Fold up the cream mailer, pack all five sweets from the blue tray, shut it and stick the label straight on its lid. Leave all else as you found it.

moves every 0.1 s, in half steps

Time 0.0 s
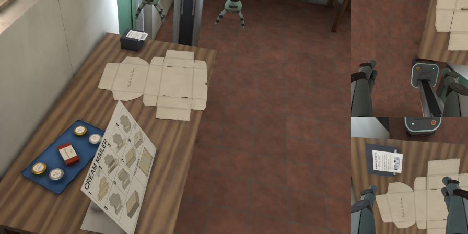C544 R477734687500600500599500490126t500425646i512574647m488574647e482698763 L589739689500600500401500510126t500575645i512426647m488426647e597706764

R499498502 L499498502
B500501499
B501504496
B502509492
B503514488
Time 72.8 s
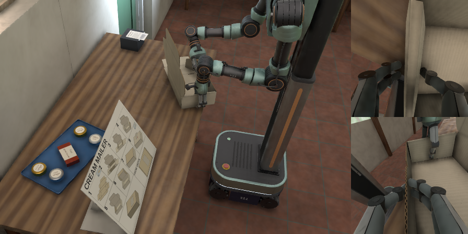C544 R552774620528550418404512474000t500492644i512504646m488507646e611724658 L544782571498600509473491596034t500528645i512477646m488477646e624727553

L504506493496500498500t500493499i500504500m500504500
L503504495t500492498i500504499m500504499
Lt500491498i500504499m500505499
L502504496497500501500t500490498i500504499m500504499
L503502495t500489498i500504499m500504499
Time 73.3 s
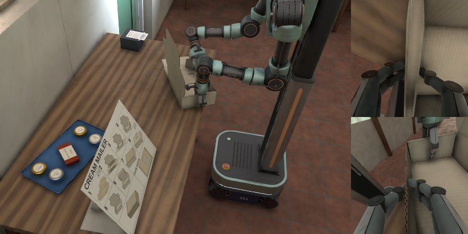C544 R552774620528550418404512474000t500492644i512504646m488507646e611724658 L544783571498600508473492596027t500526644i512482645m488482645e623727554

L504500493506500501500
L502496492514500503500t500488497i500505499m500504499
L503494490518500505500t500487496i500505499m500505499
L502490492518500505500t500485496i500506499m500506499
L501488494520500506500t500484495i500507498m500506498
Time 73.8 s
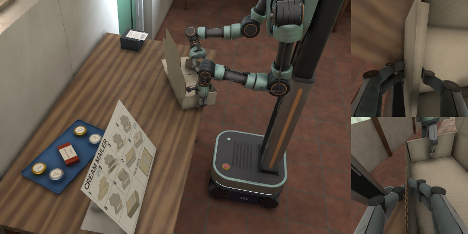C544 R552774620529549418404512474000t500492644i512504646m488507646e611724658 L544782570495598520473479594022t500523645i512484645m488484645e625727545

L500488496517500507500t500484495i500508498m500508498
L502490496512500504500t500483494i500510497m500509497
Lt500482493m500510497
Lt500481493i500511497m500510497
Lt500480492i500512496m500511496
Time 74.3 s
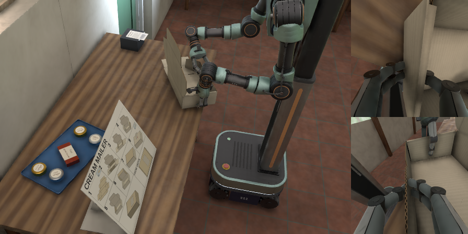C544 R552774620529549418404512474000t500492644i512504646m488508646e611724658 L544781570493596526474473592021t500523645i512485645m488485645e626727538

Lt500479492m500512496
Lt500478491i500513495
Li500514495m500513495
Lt500477490i500515494
Lt500477490i500516494m500515494
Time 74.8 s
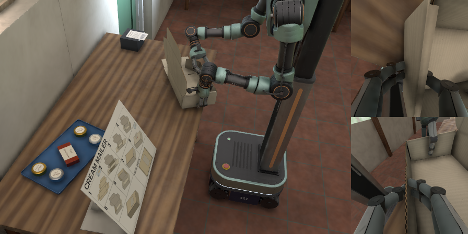C544 R552774620529549418404512474000t500492644i512504646m488508646e611724658 L544781570493596526474473593017t500519645i512485645m488486645e626727538

Lt500477490i500517494m500516494
L500496500497500501500t500477490i500518493m500517493
L499502502488500498500t500477489i500519492m500518492
L498506504478500495500
L499508506472500492500
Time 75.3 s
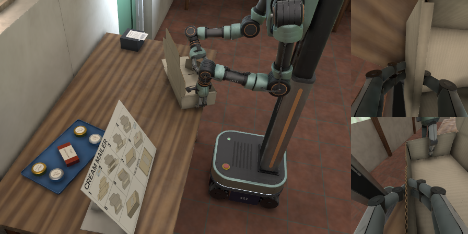C544 R552774620528550418404512474000t500492644i512504646m488507646e611724658 L544782569495599516473483595011t500515643i512487645m488487645e625727545

L502508505477500492500
R504506505 L502504501495500497500t500481491i500519491m500519492
L503500499510500503500
L504496497518500505500
L503492499520500506500t500484493i500519491m500518492
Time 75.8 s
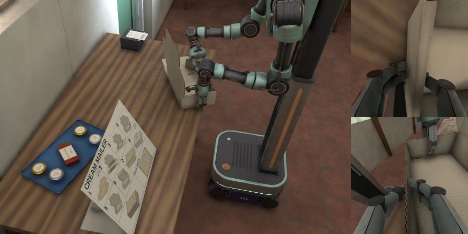C544 R552774620529550418404512474000t500492644i512504646m488507646e611724658 L544782569495598517473482595004t500511642i512490644m488490644e625727547

L502488501520500506500
L504488502518500505500
hold
L501494503t500482491i500517492
hold
hold
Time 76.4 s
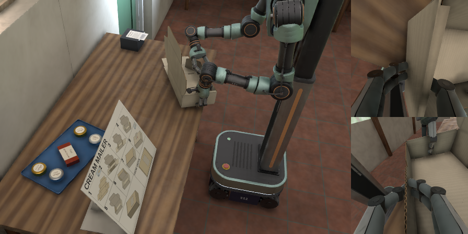C544 R552774620529550418404512474000t500492644i512504646m488507646e611724658 L544781569492596526474473593005t500512643i512491644m488490644e626727538

hold
L501500503t500488495i500511496m500511496
L501504503t500497499i500503499m500503499
Lt500501500i500499500m500499500
L502494501t500502500i500498500m500498500
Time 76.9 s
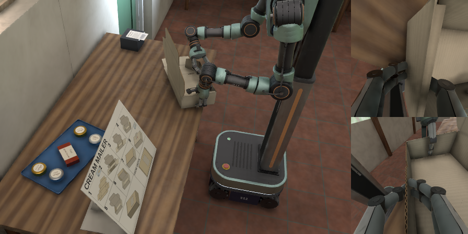C544 R551774620528550418404512474000t500492644i512504646m488507646e611724658 L544782569492596526474473593009t500514644i512488645m488488645e626727538

Rt500524486m500481491 L503468499496500498500t500503500i500497500m500497500
L505440496490500497500t500505500i500494500m500494500
L503424495488500498500t500516501i500485501m500485501
L506426489488500496500i500485501m500485501
L509444475487500495500t500510501i500489501m500489501
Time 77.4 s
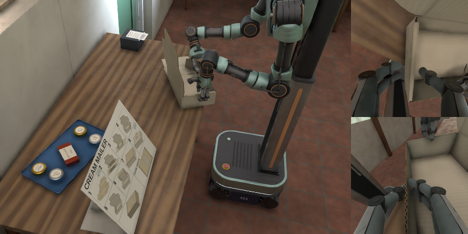C544 R552774620528550418404512474000t500492644i512504646m488507646e611724658 L545766567494598518473481594038t500529645i512474646m488474646e624727542

L512466461487500495500i500494501
L510494469
L505514487m500498500
L503524499
L502522501
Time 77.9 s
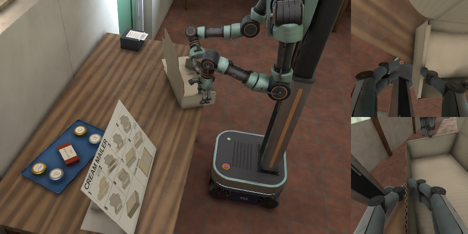C544 R552774620528550418404512474000t500492644i512504646m488507646e611724658 L546766562496599514473485595042t500530645i512471647m488470646e624727537

L503522499
L504526497t500502501
hold
L504518497t500502502
L504492497t500502503
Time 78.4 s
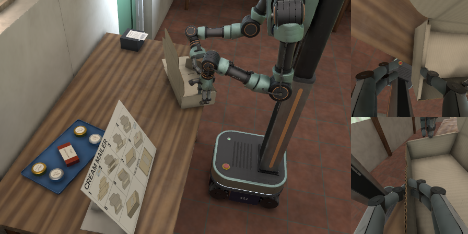C544 R552774620528550418404512474000t500492644i512504646m488507646e611724658 L546767563495599515473484595043t500530644i512471647m488470646e624727536

L504468497t500503503
L501466498
Lt500500499
Lt500499499
hold
Lt500499500
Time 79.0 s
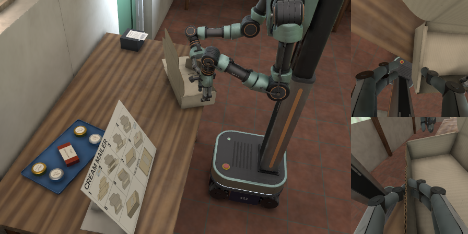C544 R552774620529550418404512474000t500491644i512504646m488507646e611724658 L546762562496599514473486595044t500532646i512471647m488470646e622727537

hold
hold
L500498500
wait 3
L509486521503522520500
L519476542509546539500
L526472554512558547500
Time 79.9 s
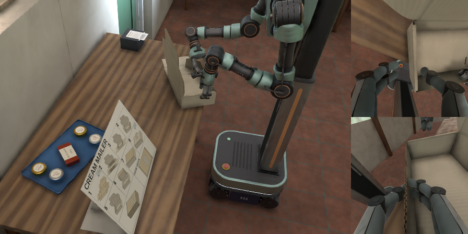C544 R552774620529550418404512474000t500491644i512504646m488507646e611724658 L547760566486597518490481598044t500531646i512470647m488470646e630726542

L524478553512558547500
L521488550512556547500
L523498546512558545500
L523504542513558543500
L524512540515560544500
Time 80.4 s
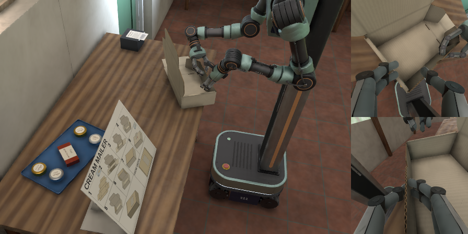C544 R552774620528550418404512474000t500491644i512504646m488507646e611724658 L552757580464583542548479585044t500531646i512470647m488470646e652718545

L523520533518560543500
L524526526521560542500
L525530518520556540500
L525536509519554537500
L524540501518550534500
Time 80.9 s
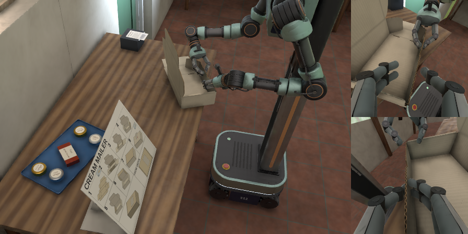C544 R552774620528550418404512474000t500491644i512504646m488507646e611724658 L559764587467560572589494546044t500531646i512470647m488470646e653714524

L519538499515542531500
L507532513510526519500
L496526529
L489520542
L490520540
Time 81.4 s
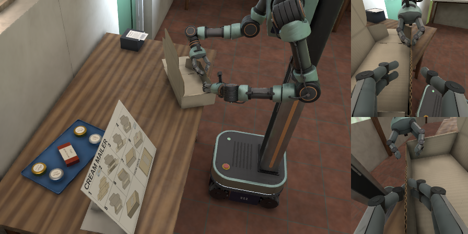C544 R552774620528550418404512474000t500491644i512504646m488507646e611724658 L560772592474550583596505527044t500531646i512470647m488470646e648717526

L494514524
L498504508
hold
hold
Lt500494500i500505500m500504501
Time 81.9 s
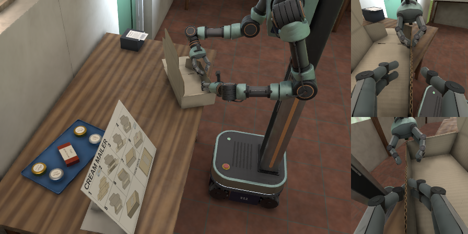C544 R552774620528550418404512474000t500491644i512504646m488507646e611724658 L559774595474550583596504527044t500531646i512470647m488470646e647719531

hold
Lt500494500i500505500m500505500
Lt500494500i500505500m500506500
Lt500494500i500505500m500506500
Lt500494500i500505500m500506500
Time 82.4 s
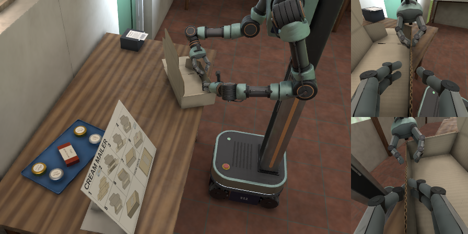C544 R552774620528550418404512474000t500491644i512504646m488507646e611724658 L559774595474550583596504527027t500522646i512478647m488477647e647719531

Lt500494500i500505500m500506500
Lt500494500i500505500m500506500
Lt500494500i500505500m500506500
Lt500494500i500505500m500506500
Lt500494500i500505500m500506500
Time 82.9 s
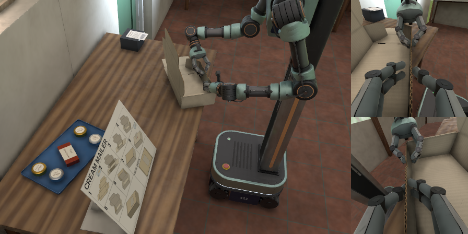C544 R552774620528550418404512474000t500491644i512504646m488507646e611724658 L559774595474550583596504527010t500513646i512485647m488486647e647719531

Lt500494500i500505500m500506500
Lt500499500i500505500m500506500
Lt500500499i500506500m500506500
Li500506500m500505500
Lt500498499i500503500m500502499
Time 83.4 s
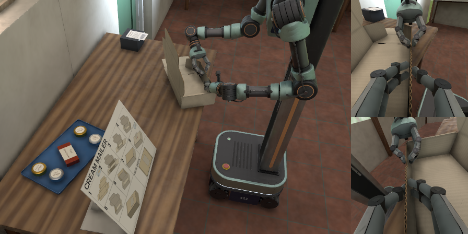C544 R552774620528550418404512474000t500491644i512504646m488507646e611724658 L559773595474550583596504527001t500512646i512493647m488494648e647719531

Lt500488495i500506497m500507496
Lt500478489i500512493m500514492
Lt500473484i500518489m500519489
R507504504500504500500 L499498502500504500500t500474485m500519490
R513502509500510500500 L500498504500510500500i500517491
R526500518500522500500i500484492m500480490 L499498511499522502500
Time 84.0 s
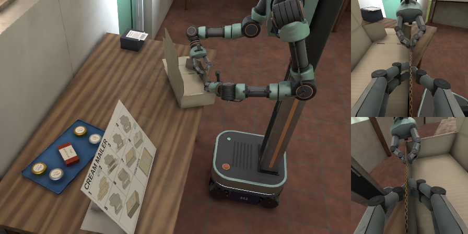C544 R552774621526550417403512477000t500492644i512504646m488508646e613725659 L559774595477550583597504524000t500509645i512495645m488495646e646719531

R541502529500536500500 L496498520499536502500
R551502536500550500500 L493498530500550500500
R556502539500560500500 L488498539500560500500
R556502539500564500500 L479500548500566500500
R551500536500568500500 L472500553500568500500
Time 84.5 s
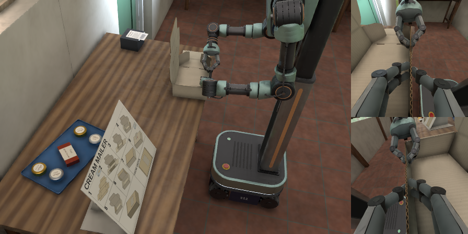C544 R561774628492550414402512516000t500492644i512504646m488508646e646727665 L558774602510550586599505486000t500509645i512495646m488495646e624727539

R542500531500564500500 L471500555500564500500
R532500526498556499500 L472500553500556500500
R523500521498544499500 L476498546500544500500
R514500512500530500500 L482498534498530499500
R510500507502518501500 L490498519500518500500
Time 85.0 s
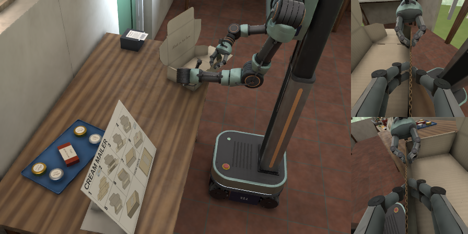C544 R568774636451550428422513562000t500492644i512504646m488508646e671720666 L552774615551550570579504439000t500509645i512495646m488495646e597725557

hold
hold
hold
Rt500513493i500492496m500489495 L502502501
Rt500499500i500499500m500499500 L502504501
Rt500498500i500501500m500501500
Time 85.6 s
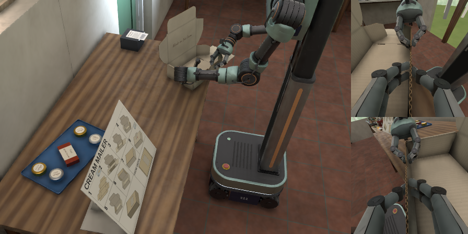C544 R568774637449550430425512564000t500490645i512505647m488509647e672719666 L551774616553550569577505437000t500509645i512495646m488495646e595725558

R508498502t500497500i500502500m500502500 L501504498
R519486519t500497500i500503500m500503500
R530466541502500501500t500492500i500511499m500507499
R529436561513500505500t500484501i500520499m500516499 L502504501497500501500
R520414569526500507500t500477501i500525500m500522500
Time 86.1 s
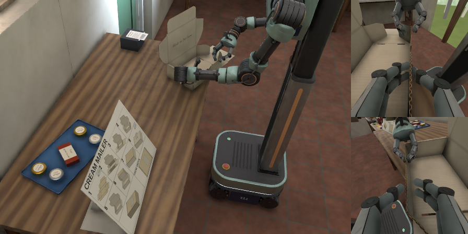C544 R573765646448554434424507565025t500478645i512520646m488520646e679713678 L551774616553550568577505436000t500509645i512495646m488495646e595725558

R509422568525498504500t500473500i500526500m500526500
R501442566522498500500t500472500i500527500m500527500
R497462566520500497500t500472500i500528500m500528500
R494496576517500493500t500482500
R493542587515498488500
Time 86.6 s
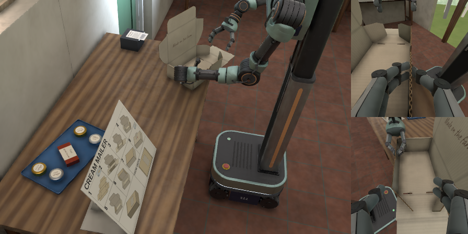C544 R573757665451567444423497564100t500440646i512557647m488558647e677694713 L551774616553550568577505436000t500509645i512495645m488495646e595725558

R492582584515498485500
R492602566510498485500
R480580517506500489500
R467542469
R458514446
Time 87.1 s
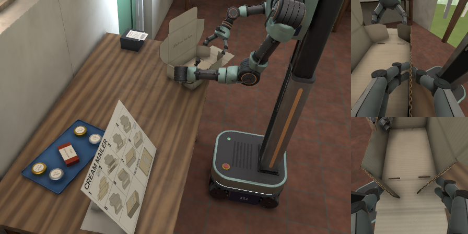C544 R568775672458574448422500563104t500439646i512560647m488560647e670709702 L551774616553550568577505436000t500509645i512495646m488495646e595725558

R460502447
R463500451
R463498451
R461498450
R461498450
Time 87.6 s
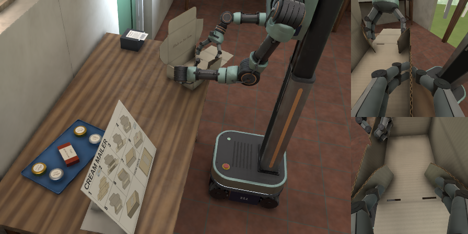C544 R558776659458574448422500563103t500439646i512559647m488560647e662720683 L551774616553550568577505437000t500509645i512495646m488495646e594725558

R473500465
R491498486
R523496526
R552492561
R568490581t500499499i500501499
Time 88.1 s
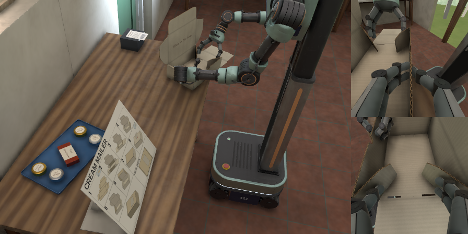C544 R562775664458575448422500563103t500439646i512559647m488560647e663719686 L551774616553550568577505437000t500509645i512495646m488495646e595725558

R568490581
R545492556i500501500
R517494520
R502498501t500500501
hold
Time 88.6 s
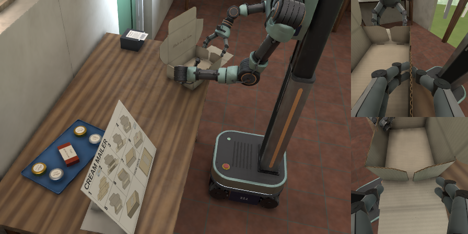C544 R569774674458574448422500563105t500438645i512560647m488560647e670707704 L551774616553550568577505437000t500509645i512495646m488495646e594725558

hold
hold
hold
R532496526486510493500t500507500i500493500m500494500
R562492553473520483500t500512500i500488500m500488500
R576494567466528480500i500488500m500488500
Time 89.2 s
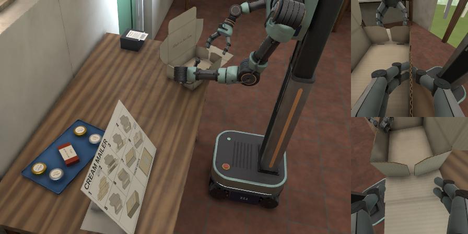C544 R573773677458573445426507566098t500442646i512557647m488557647e672698713 L551774616553550568577505437000t500509645i512494646m488495646e595725558

R569500561464530479500t500507500i500488500m500488500
R569506559460532477500t500504500i500488500m500488500 Li500516492
R567510558456534477500t500504500i500488500m500488500
R568518556450540474500t500506500i500488500m500488500
R563526549447542472500t500508500i500495500m500495500
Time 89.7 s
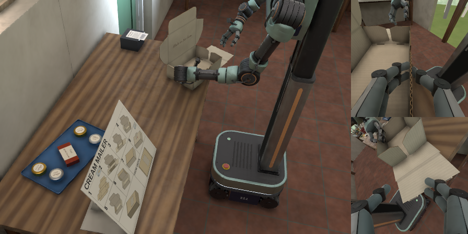C544 R593775695454558433456551574066t500453646i512537647m488536647e674683723 L551774616553550568577505437000t500509645i512495646m488495646e595725558

R556536536445544471500t500509500i500495500m500495500
R544544523444544473500t500511500i500496500m500496500
R532556508444542473500t500501500i500498500m500497500
R522564493445542471500t500508498i500491498m500491498
R508570480449540473500t500505500i500499500m500499500
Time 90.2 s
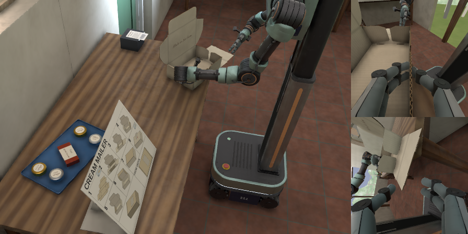C544 R604787700438536430499589546049t500464646i512530646m488530646e672702708 L551774616553550568577505437000t500508645i512494646m488495646e594725558

R500572470450538474500t500510498i500494499m500494499
R484564458461530480500t500501501i500503501m500503501
R457548444479516489500t500499500
R446524444
R464486470t500499500i500501500
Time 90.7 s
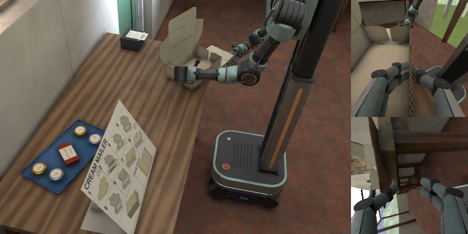C544 R596801689428525436519597516044t500469645i512530647m488530647e659717694 L551774616553550568577505437000t500508645i512494646m488495646e595725558

R489454490
R496430498504498497500 L504504497
R489416494505496496500
R474414489506494492500
R460416481511490488500
